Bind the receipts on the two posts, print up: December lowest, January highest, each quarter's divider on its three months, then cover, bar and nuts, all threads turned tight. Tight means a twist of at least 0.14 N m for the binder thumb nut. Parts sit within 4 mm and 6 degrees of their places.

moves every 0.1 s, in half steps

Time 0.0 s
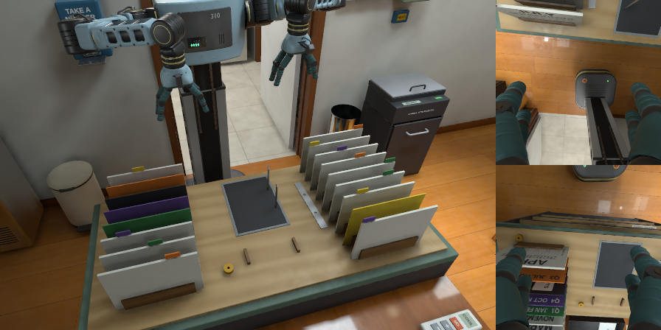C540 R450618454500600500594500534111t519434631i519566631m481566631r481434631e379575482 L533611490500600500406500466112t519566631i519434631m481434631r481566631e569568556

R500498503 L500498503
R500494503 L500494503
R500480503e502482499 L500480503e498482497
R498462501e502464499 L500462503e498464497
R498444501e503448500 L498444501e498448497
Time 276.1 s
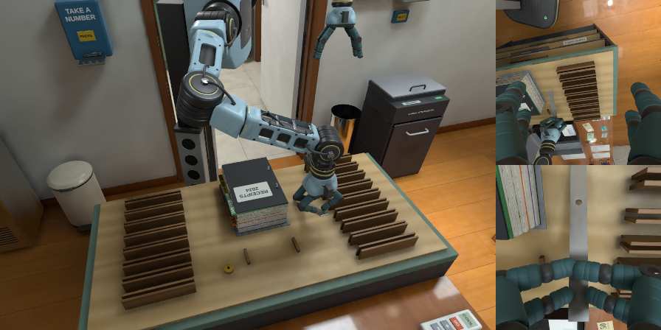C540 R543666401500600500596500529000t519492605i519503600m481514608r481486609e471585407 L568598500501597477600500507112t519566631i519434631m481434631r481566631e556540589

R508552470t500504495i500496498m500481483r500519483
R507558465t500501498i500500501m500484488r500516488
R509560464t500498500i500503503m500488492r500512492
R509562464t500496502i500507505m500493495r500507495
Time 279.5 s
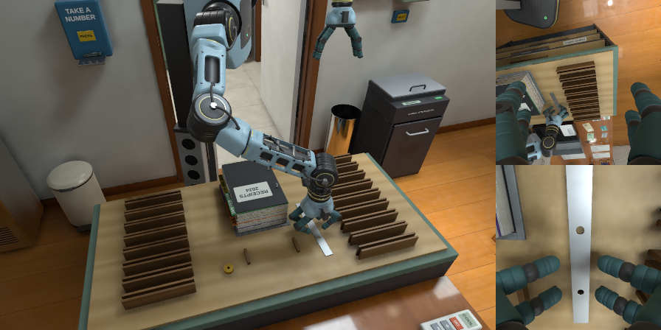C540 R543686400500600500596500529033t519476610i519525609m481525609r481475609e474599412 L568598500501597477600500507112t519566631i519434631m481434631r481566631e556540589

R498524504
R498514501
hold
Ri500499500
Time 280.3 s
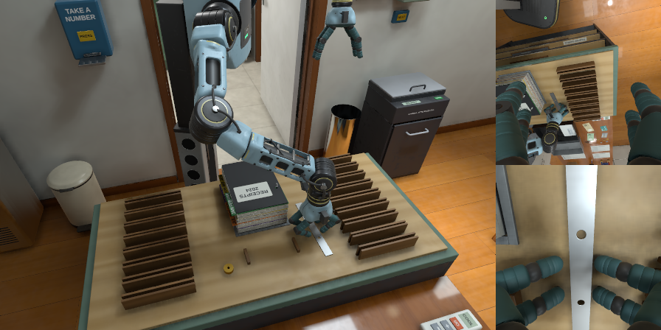C540 R543690400500600500595500530026t519479609i519522609m481521609r481478609e475601413 L567598501501597477600500507112t519566631i519434631m481434631r481566631e556540589

Rt500505500i500495500m500495500r500505500
R498502504t500505500i500495500m500495500r500505500
Rt500505500i500495500m500495500r500505500
Rt500505500i500495500m500499500r500505500
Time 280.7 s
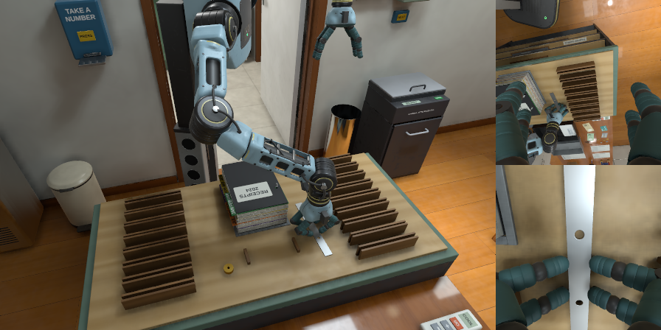C540 R543690400500600500595500531016t519484609i519517609m481517609r481484609e475602413 L568598501501597477600500507112t519566631i519434631m481434631r481566631e556540589

Rt500505500i500495500m500501500r500505500
Rt500501500i500499500m500499500r500501500
Rt500502498i500496497m500494497r500503497
hold
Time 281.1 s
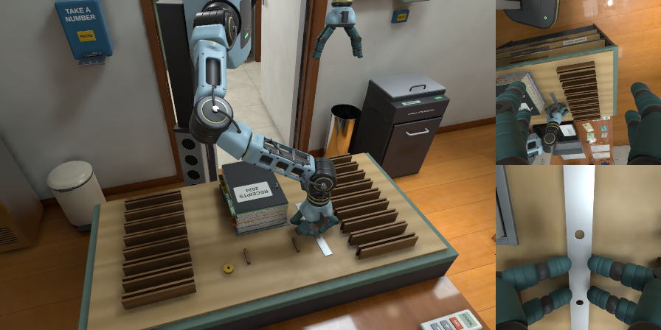C540 R543690400500600500595500530013t519486609i519516608m481515608r481486608e475601413 L567598501501597477600500507112t519566631i519434631m481434631r481566631e556540589

Rr500502498
Rt500502499i500497499r500503499
hold
Rt500503499i500495498m500496498r500504498
hold
Rt500504498i500494497m500494497r500505497
hold
R497496502i500493496m500493496r500507496
R497482502
R497460502t500505497i500492495m500492495r500508495
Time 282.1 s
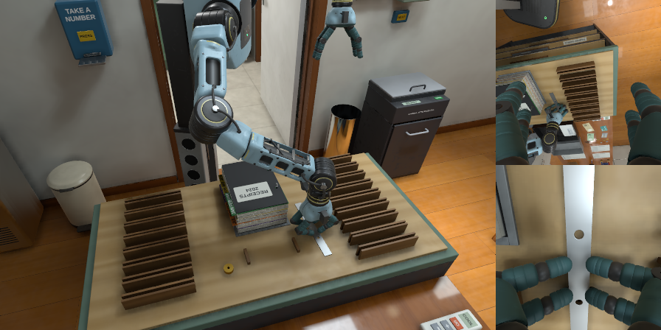C540 R543689400500600500595500530011t519487608i519514608m481514608r481487608e475601413 L568598500501597477600500507112t519566631i519434631m481434631r481566631e556540589

R500430503
R498404501t500506496i500491494m500490494r500509494
R497386502
R498378501t500507495i500489493m500489493r500510493
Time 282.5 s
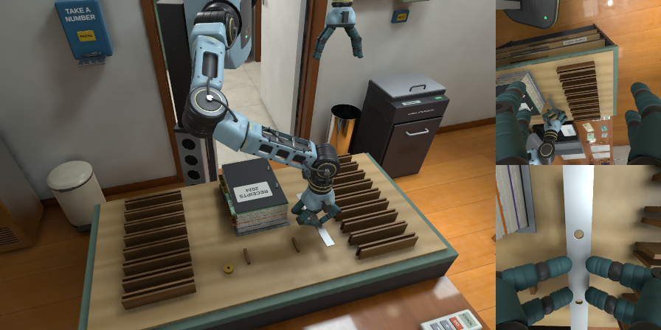C540 R543676400500600500595500530011t519487608i519514608m481514608r481487608e472592409 L567598500501597477600500507112t519566631i519434631m481434631r481566631e556540589

R497382502
R500396503t500508495i500488492m500488492r500512492
R498418504
R497442502t500509494i500487490m500487490r500513491
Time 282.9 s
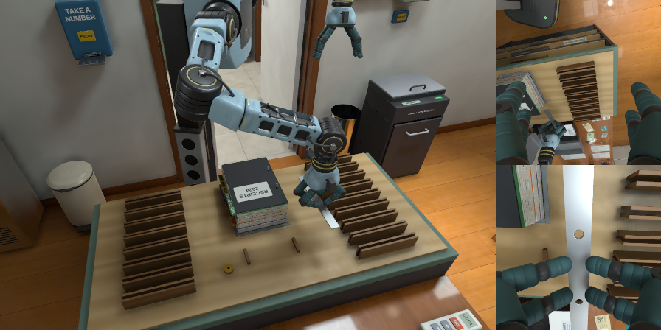C540 R543660400500600500595500531011t519487608i519514608m481514608r481487608e470578406 L568598500501597477600500507112t519566631i519434631m481434631r481566631e556540589

hold
Ri500486489m500486489r500513490
Rt500509493i500485488m500485488r500514489
hold
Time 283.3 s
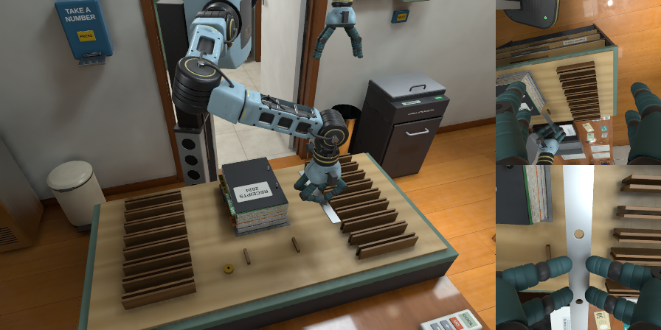C540 R543655400500600500595500531011t519487608i519514609m481514609r481487608e470575406 L568598500501597477600500507112t519566631i519434631m481434631r481566631e556540589

Rt500510492i500484487m500484487r500515488
hold
Rt500511492i500483486m500483486r500516487 B492500500
B478501500
Rt500511491i500482485m500482484r500517486 B461501500
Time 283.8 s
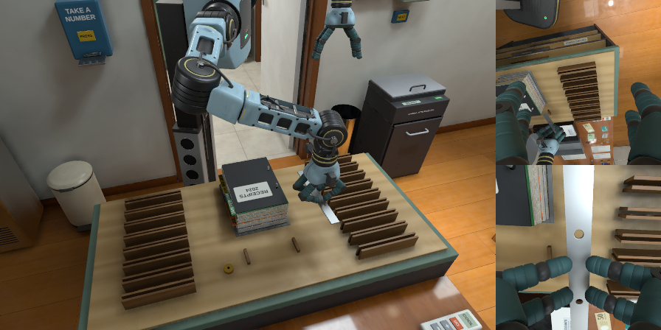C540 R541656400499600500595501530011t519487608i519514609m481514609r481487608e467575406 L566598501501597477600501507112t519566631i519434631m481434631r481566631e553540590

B449502500
Rt500512491i500482484m500481483r500518485 B443502500
Rt500512490i500481483m500481482r500518484 B445502500
B453501500
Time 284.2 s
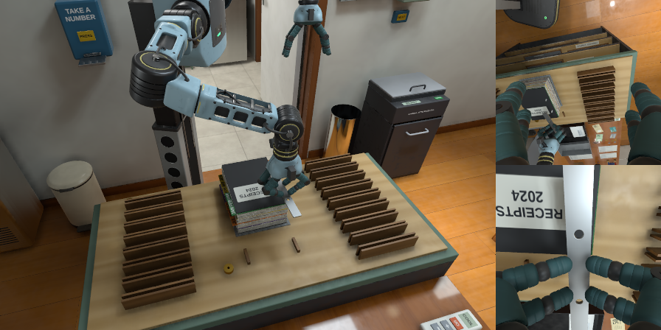C540 R520655404500600500595500531011t519487608i519514609m481514609r481487608e445574411 L544597505502597477600500507112t519566631i519434631m481434631r481566631e531540595

Rt500513489i500480482m500480481r500519483 B467501500
B484500500
Ri500480481m500479480r500520482
Rt500514488i500479480m500479479r500520481
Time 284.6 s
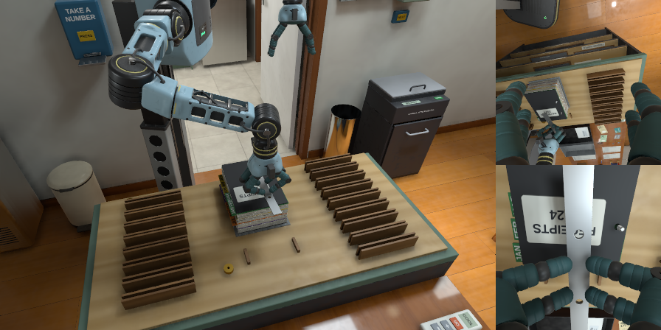C540 R508655406500600500595500531011t519487608i519514609m481514609r481487608e437576412 L532597507502597477600500507112t519566631i519434631m481434631r481566631e522540596

hold
Ri500479479m500478478r500521480
hold
R491494504
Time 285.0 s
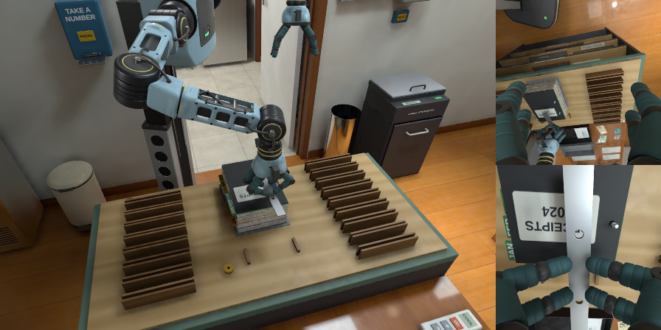C540 R510655406500600500595500530011t519487608i519514608m481514609r481487608e437575412 L535598507501597477600500507112t519566631i519434631m481434631r481566631e523540596

hold
hold
hold
hold
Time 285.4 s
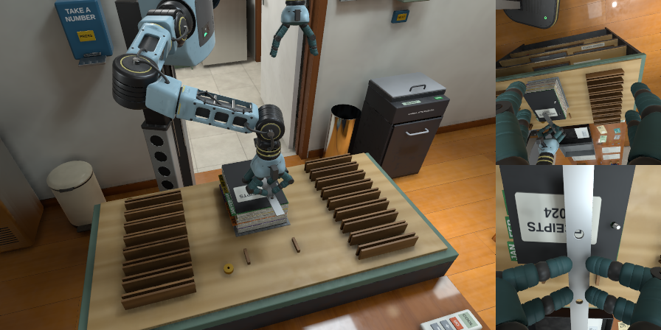C540 R510655406500600500595500530011t519487608i519514608m481514609r481487608e437576412 L534598507501597477600500507112t519566631i519434631m481434631r481566631e523540596

hold
hold
R502498516
R512498533
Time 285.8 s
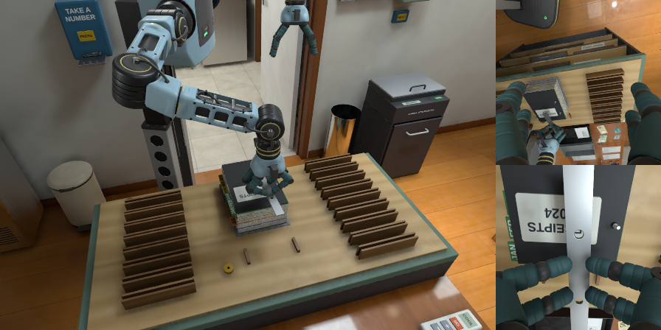C540 R509655407500600500595500530011t519487608i519514608m481514609r481487608e437576412 L534598507501597477600500507112t519566631i519434631m481434631r481566631e522540596

R522500561498502501500
R525502586498504501500
R522504602500506500500
R513510604500508497500
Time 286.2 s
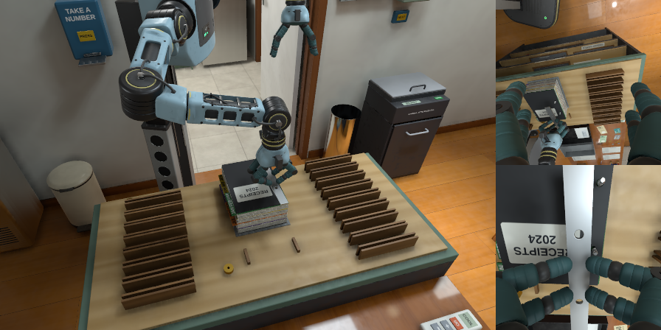C540 R513656418499600500596501529011t519487608i519514608m481514609r481487608e439585414 L534598507501597477600500507112t519566631i519434631m481434631r481566631e523540596

R506520580
R500526552
R499522523500502500500
hold
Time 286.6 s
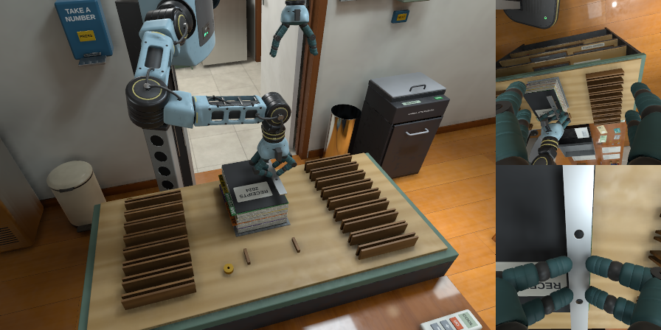C540 R514660429500600500597500526011t519487608i519514608m481514609r481487608e440591415 L534598507501597477600500507112t519566631i519434631m481434631r481566631e523540596

hold
hold
hold
R498502504
R500506503502500499500
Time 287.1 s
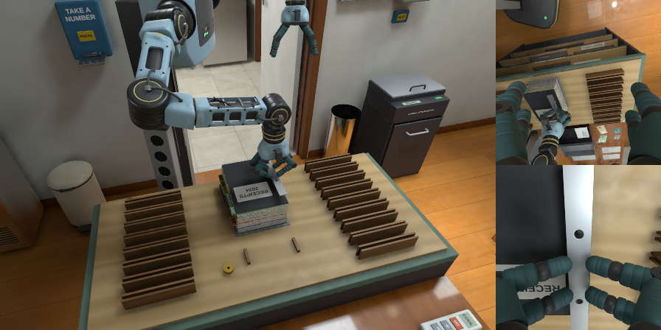C540 R514660429500600500597500526011t519487608i519514608m481514609r481487608e440591415 L534598507501597477600500507112t519566631i519434631m481434631r481566631e523540596

R500510503
R500510503
R500510503500500500500
R500512503
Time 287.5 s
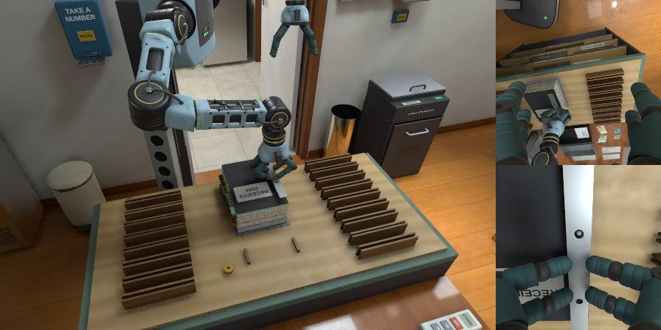C540 R515662429500600500597500526011t519487608i519514608m481514609r481487608e440593416 L534598507501597477600500507112t519566631i519434631m481434631r481566631e523540596

R498512501t500514489m500478477r500520481
R497514502
R497514502
R497512502
